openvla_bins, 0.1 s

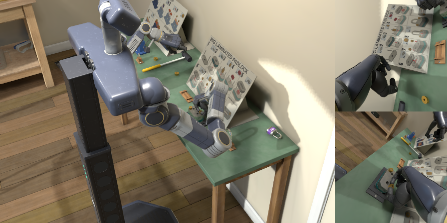R 160 8 1983, 5 76 65, -51 -54 67, 4, tips 18 34 107, 19 59 109, 6 45 70, -10 42 62, -22 40 56. L 65 -307 2170, 43 44 79, -87 -2 49, 14, tips 17 -26 106, 17 -68 108, 7 -43 74, -10 -40 66, -22 -39 59. Base. Camera 1346, -5 -76 -64

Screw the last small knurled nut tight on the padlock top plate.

128 128 128 128 128 128 13 128 124 129 127 133 129 128 128 128 128 128 128 128 128 128 128 128 128 128 128 128 39 128 128 128 128 128 128 128 128 128 128 128 128 128 128 128 128 128 128
